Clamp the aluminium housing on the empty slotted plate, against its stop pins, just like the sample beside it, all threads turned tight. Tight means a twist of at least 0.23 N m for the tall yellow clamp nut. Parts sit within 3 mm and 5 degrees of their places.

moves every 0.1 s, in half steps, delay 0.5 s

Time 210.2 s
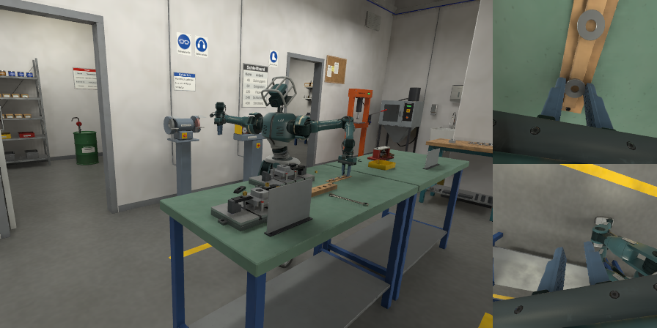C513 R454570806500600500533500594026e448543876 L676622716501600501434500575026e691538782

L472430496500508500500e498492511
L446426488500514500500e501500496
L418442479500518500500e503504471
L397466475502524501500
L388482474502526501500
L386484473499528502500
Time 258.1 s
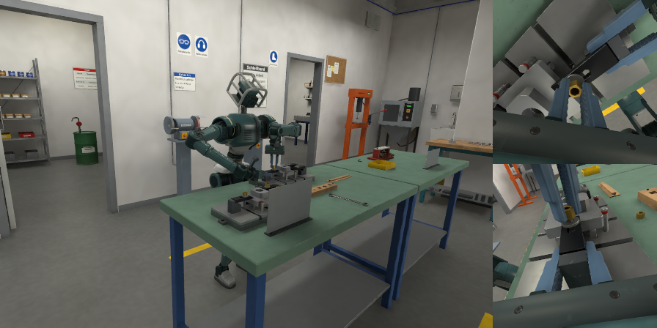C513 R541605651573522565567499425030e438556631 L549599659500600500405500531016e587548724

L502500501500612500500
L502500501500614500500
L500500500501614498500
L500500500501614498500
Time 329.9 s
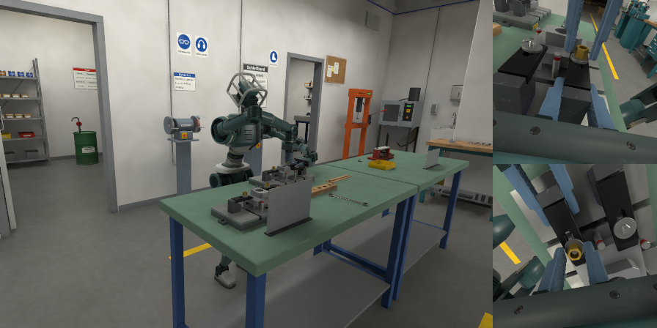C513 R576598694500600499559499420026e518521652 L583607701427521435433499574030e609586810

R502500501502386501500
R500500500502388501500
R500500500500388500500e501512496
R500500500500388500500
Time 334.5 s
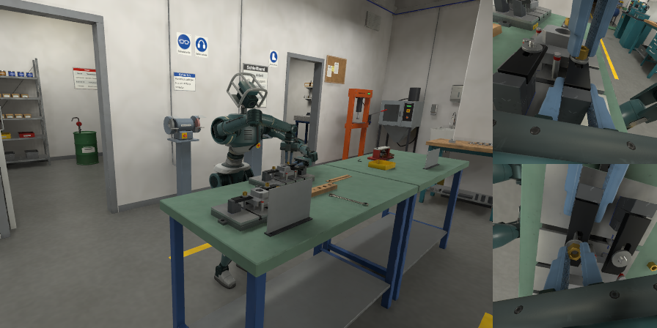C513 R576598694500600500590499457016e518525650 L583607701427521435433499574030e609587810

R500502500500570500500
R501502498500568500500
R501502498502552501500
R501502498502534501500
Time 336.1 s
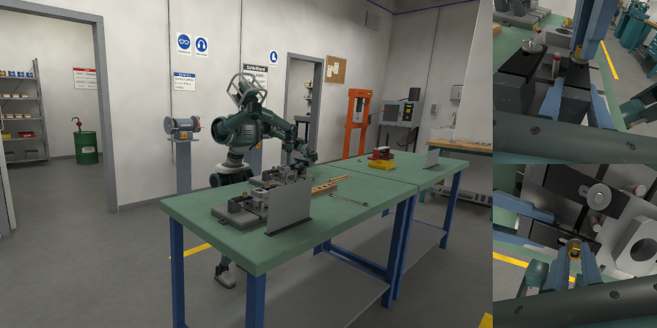C513 R576598694500600500476500403016e517516655 L583607701427521435433499574030e609586810

R501502498500522500500
R501502498500522500500
R500500500500494500500
hold
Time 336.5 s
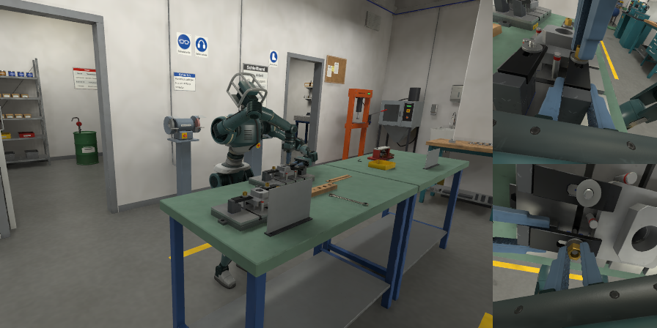C513 R576598694500600500460500408016e518515656 L583607701427521435433499574030e609586810

hold
hold
hold
R500500500500518500500
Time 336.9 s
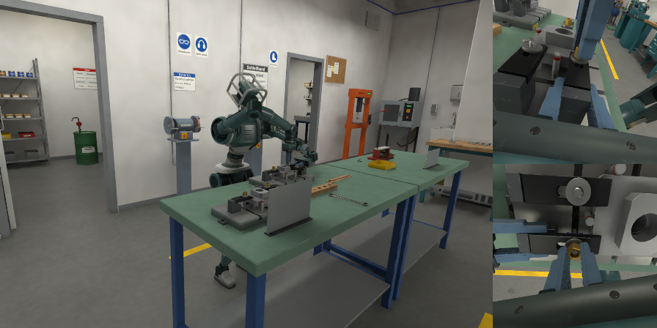C513 R576598694500600500447500415016e517514656 L583607701427521435433499574030e609586810

R500500500500538500500
R500500500500550500500
R500500500500552500500
R500500500500550500500
R500500500499550502500
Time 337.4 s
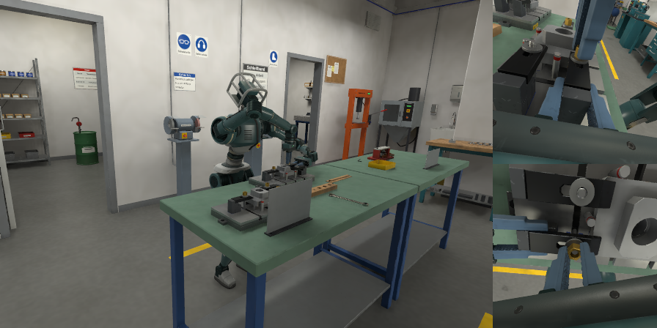C513 R576598694500600500452500412016e517514656 L583607701427521435433499574030e609586810

R500500500499550502500
R500500500499548502500
R500500500500538500500
R500500500498526499500
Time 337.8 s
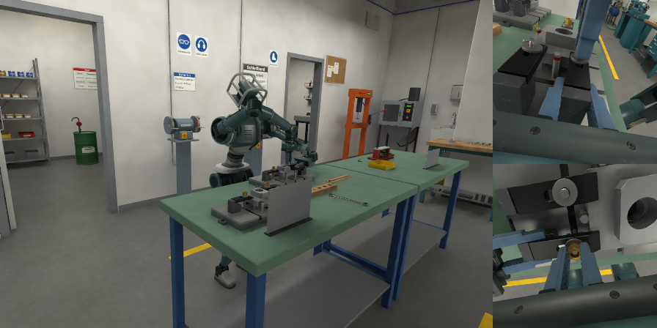C513 R576598694500600500428500431016e517512657 L583607701427521435433499574030e609586810

R500500500497514501500
hold
hold
R500500500500502500512 L500500500500500500516
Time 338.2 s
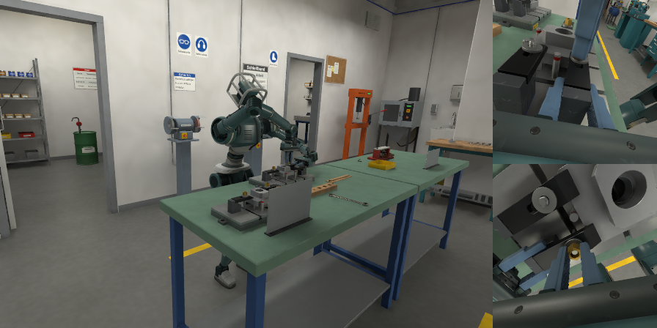C513 R576598694500600501408500460016e517510660 L583607701427521435433499574030e609586810

hold
hold
hold
hold
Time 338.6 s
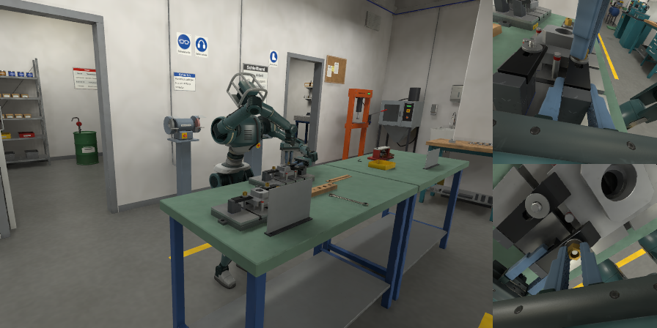C513 R576598694500600500404500470016e517509661 L583607701427521435433499574030e608586810

hold
R501476498 L500472500
R503452495500498500500 L504444501
R509444482500490500500 L524432497
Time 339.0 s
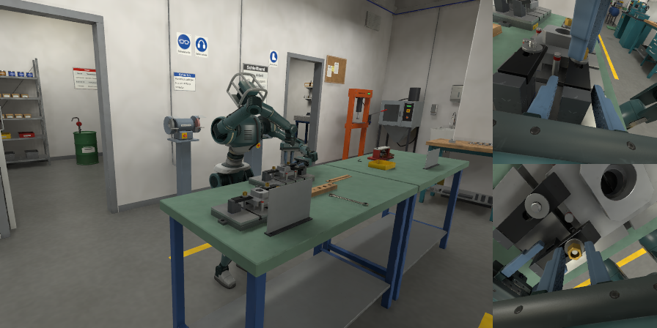C513 R576598694500600500404500471028e517509661 L583607701427521435433499575046e608586810

R520456465500480500508 L548444489500500500503
R535490444500468500500 L580478481
R544520426500460500500 L598512478499500502500
R549538415500454500500 L581534482
R550540413501452498500 L549536487
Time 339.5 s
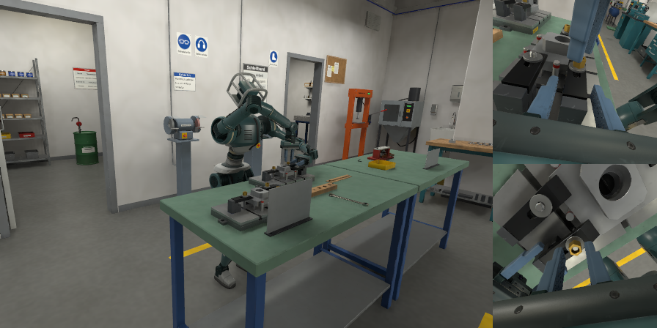C513 R576593693500600500404500471028e516507661 L583601701427521435433499574046e610584810

R550540413501452498500e523556487 L520524494
R550540413500452500500e525558495 L506510499498500499500
R552542414498450499500
R552546417499452497500
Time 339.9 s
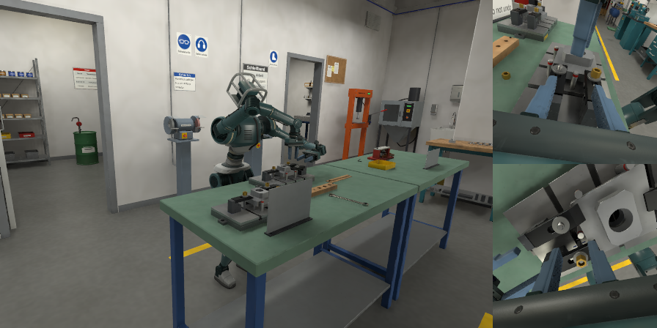C513 R582589682500600500413500451036e516512656 L598596698427521435433499574049e612583803

R546560427499458497500
R535574444499468497500
R521572468498480499500
R510556488
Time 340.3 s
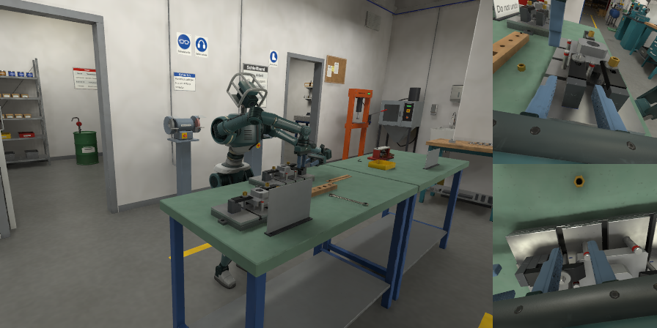C513 R592598663500600501435500424036e520524653 L605601696427521435433500575049e612585799

R504532498
hold
hold
hold
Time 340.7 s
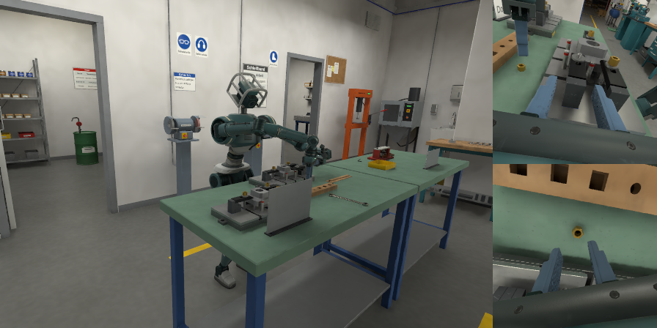C513 R600608649500600501458501409036e527541655 L605601696427521435433500575049e612585799

hold
R497502505501504498500 Le498490499
R493508507501506498500
R494520506
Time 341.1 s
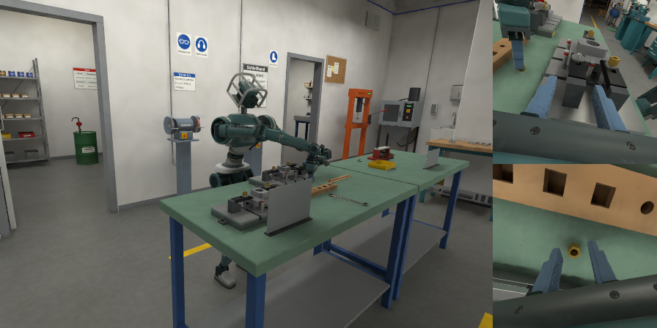C513 R602618646500600500463500407036e529546656 L605601696427521435433500575049e612585799

R496528502500502500500
R500518500
R500508500
hold
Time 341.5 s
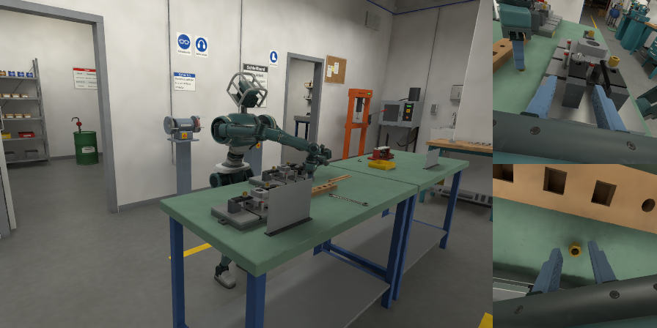C513 R602618646501600500461501408036e529546656 L605601696427521435433500574049e612584799

R500500500500500500464
hold
hold
hold
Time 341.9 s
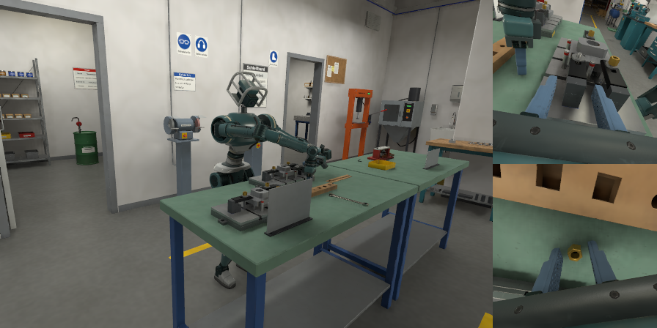C513 R601622647501600500460501408036e528547655 L605601696427521435433500575049e612584799

hold
hold
hold
hold
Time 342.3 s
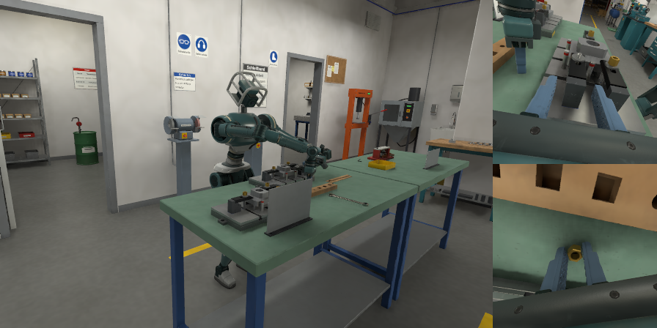C513 R601623647501600500460501408017e528547655 L605601696427521435433500575049e612584799

R500476500 L488506490
R500446500 L475514479
R501414503500494500500 L467520474503500499500
R498398506500486500500 L465522472
R496402514500464500500 L467520474
R493420522500438500500 L472516477500500500460
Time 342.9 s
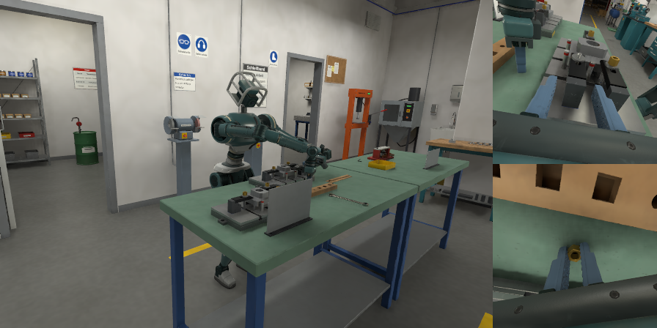C513 R601622647501600500460501408016e528547655 L605601696427521435433500574049e612584799

R491452528500418500500 L483510486500500500460
R489478531500408500500 L495504497500500500460
R488494533499404502500 L500500500500500500460
R488498533499402502500e493494496
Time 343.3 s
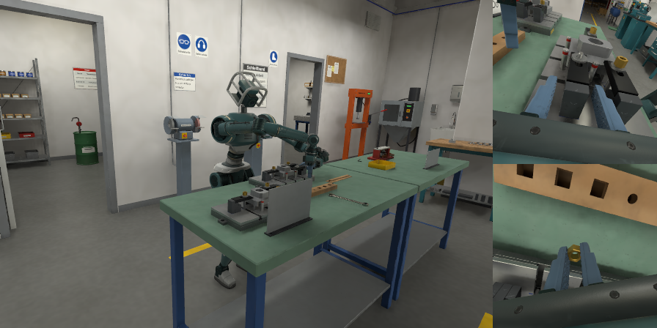C513 R601604648502600500467501406016e526538654 L598605690427522435433499575049e611586796

R490498534500400500500e493492496
R488498533501402498500
R487496534500402500500
R487496534500402500500
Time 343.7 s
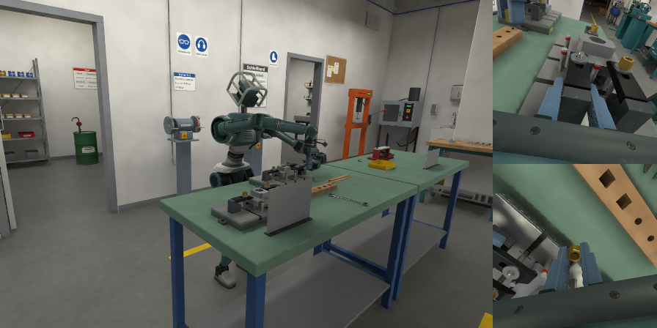C513 R599595653502600500519500402016e524531653 L594607688427522435433499575031e610588794

R490498534500402500500
R488498533500400500500
R488498533500400500500
R488498533500402500500
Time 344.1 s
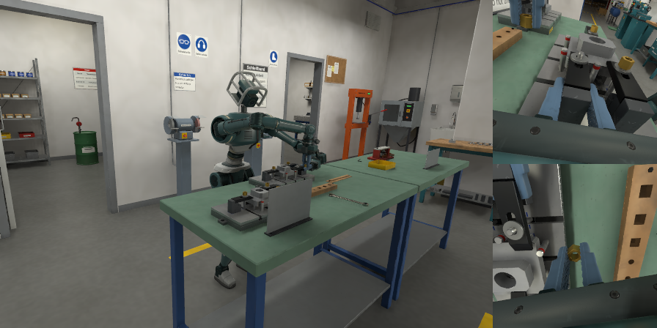C513 R596594661501600500584499446016e522530651 L594607688427521435433499575030e610588794

R490496534500402500500e499496502
R490496534500402500500
R488496533500404500500
R489498531500408500500
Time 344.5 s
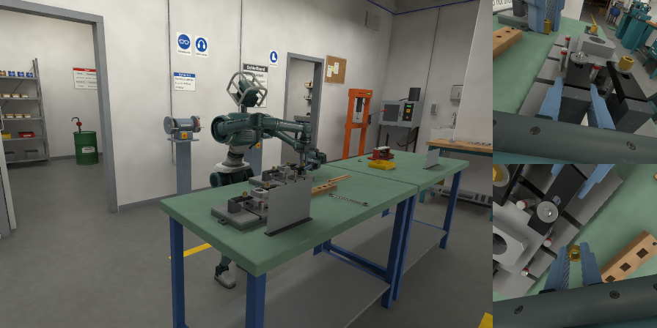C513 R594593668501600500599499516016e521531650 L594607688427521435434499575030e610588794

R491498525500426500500
R492498519500448500500
R496500509500472500500
hold
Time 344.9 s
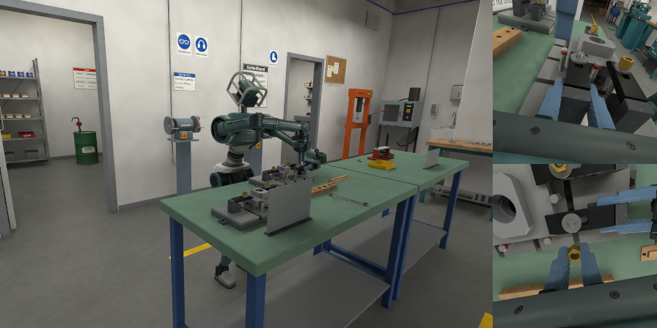C513 R592593676501600500564499577016e521531650 L594607688427521435434499575030e610588794

hold
hold
R498502499
R496504499
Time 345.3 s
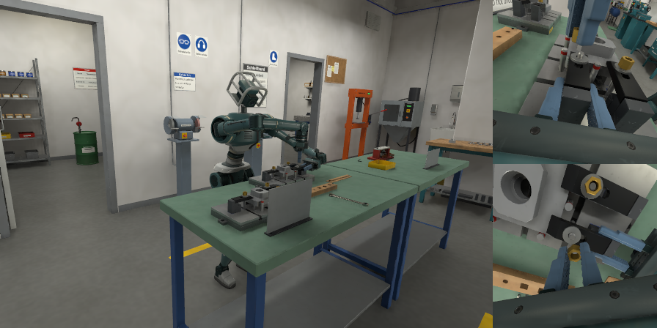C513 R590592680501600500521500598016e521532650 L594607688427521435434499575030e610588794

R491506499
R491508499499500502500
R491508499
R490508501
R491508499
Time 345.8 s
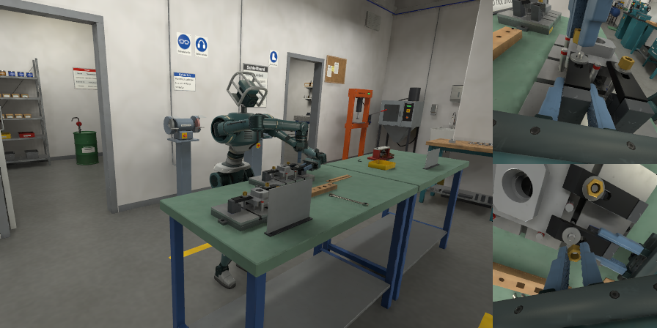C513 R590593680501600500519500598016e521532650 L594607688427521435434499575030e610588794

R496510499
R500510500
R500512500
R500512500
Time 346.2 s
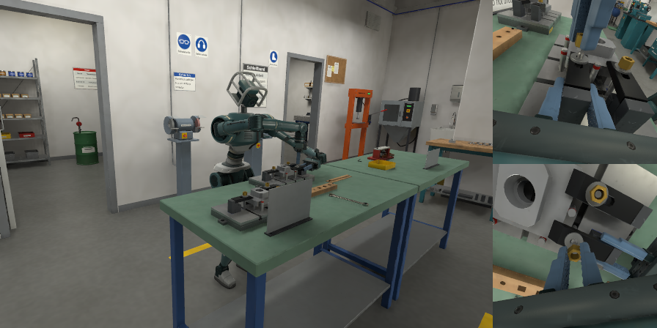C513 R588594680500600500519500598016e521533649 L594607688427521435434499575030e610588794

R500508500
R500500500 L500500500
hold
hold
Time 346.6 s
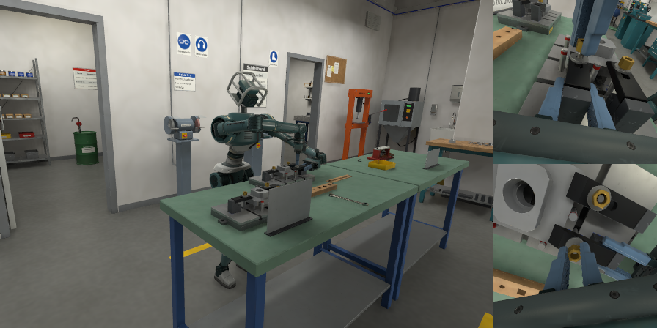C513 R587596680500600500519500598016e520533648 L594607688427521435434499575030e610588794

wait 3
R501500498500512500500
R501500498500526500500
R500502500500542500500
R500502500500556500500
R500502500500578500500
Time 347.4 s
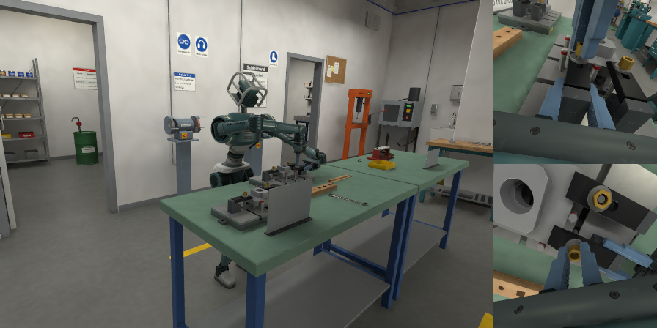C513 R587597680500600500519500598016e520534648 L594607688427521435433499575030e610588794

R500500500500596500500
R500500500500606500500
R500500500499608502500e500482507
R500500500499608502500
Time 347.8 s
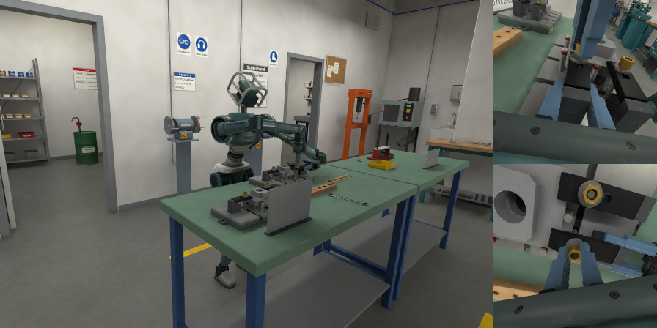C513 R587597680500600500541500591016e520534648 L594607688427521435433499575030e610588794

R498500499499608502500
R498500499499608502500
R497500501497608501500
R497500501497608501500e501476510
